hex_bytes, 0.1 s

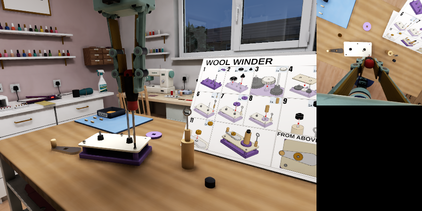R -70 52 503, 0 100 0, 91 0 -42, 31. Base. Camera 270, -1 22 98, 100 4 0

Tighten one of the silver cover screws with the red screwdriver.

8048028027F77FA9F3FFF800800800
